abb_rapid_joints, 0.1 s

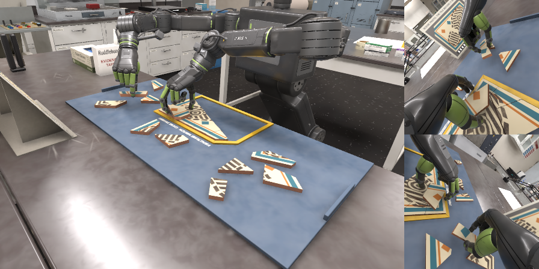R joints 90 43 -85 85 97 -58 -13, 573 -149 69, 1 1 -100, 60 80 1, 11, tips 15 29 124, 15 65 125, 6 45 62, -10 42 56, -22 41 51. L joints 101 25 -103 108 59 -64 74, 493 2 44, 2 0 -100, -94 34 -2, 63, tips 15 -8 125, 23 -86 126, 6 -86 125, -10 -40 66, -21 -40 59. Torso joints 402. Base. Camera 951 663 399, -56 -66 -49, -77 63 2
T_ROB_R: MoveAbsJ [89.9,43.0,-85.2,84.7,97.4,-57.9,-13.3], vmax, fine, tool0;
T_ROB_R: g_MoveTo 11.1;
T_ROB_R: Set_thumb [15.1,28.5,124.3];
T_ROB_R: Set_index [15.5,64.7,125.5];
T_ROB_R: Set_middle [6.3,44.7,62.4];
T_ROB_R: Set_ring [-10.4,42.0,56.3];
T_ROB_R: Set_little [-21.9,41.5,51.3];
T_ROB_L: MoveAbsJ [100.6,24.9,-102.7,108.4,59.4,-64.5,73.7], vmax, fine, tool0;
T_ROB_L: g_MoveTo 63.1;
T_ROB_L: Set_thumb [15.1,-7.8,124.6];
T_ROB_L: Set_index [23.3,-85.6,125.6];
T_ROB_L: Set_middle [6.0,-86.2,125.4];
T_ROB_L: Set_ring [-9.7,-40.2,65.6];
T_ROB_L: Set_little [-21.1,-39.5,59.3];
Set_torso [401.9];
Set_base [0.0,0.0,0.0];

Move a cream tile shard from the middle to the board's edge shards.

T_ROB_R: MoveAbsJ [89.9,43.0,-85.2,84.7,97.3,-57.9,-13.3], vmax, fine, tool0;
T_ROB_R: g_MoveTo 0.0;
T_ROB_R: Set_thumb [16.1,40.9,121.3];
T_ROB_R: Set_index [17.0,52.4,122.3];
T_ROB_R: Set_middle [6.3,44.7,62.3];
T_ROB_R: Set_ring [-10.6,42.3,56.2];
T_ROB_R: Set_little [-21.2,40.6,51.9];
T_ROB_L: MoveAbsJ [100.0,25.0,-103.1,108.5,58.4,-64.3,74.2], vmax, fine, tool0;
T_ROB_L: g_MoveTo 62.8;
T_ROB_L: Set_thumb [15.2,-7.5,124.6];
T_ROB_L: Set_index [23.3,-85.4,125.6];
T_ROB_L: Set_middle [6.0,-86.2,125.3];
T_ROB_L: Set_ring [-9.7,-40.3,65.4];
T_ROB_L: Set_little [-20.9,-39.5,59.4];
Set_base [0.1,0.0,0.0];
